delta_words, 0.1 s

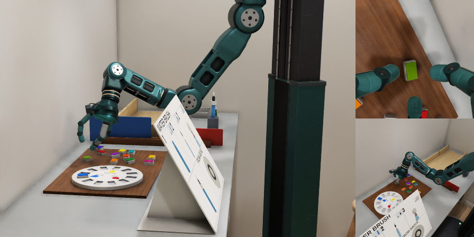R -285 490 1910, -44 90 3, -38 -22 90, 42, tips 0 -29 153, 25 14 152, -25 15 152. Camera 567, 0 21 98, 100 -1 0

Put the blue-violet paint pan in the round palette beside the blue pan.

R down 1 away 61 cw 6 tipright 3 open 1t500500500i500500500m500500500
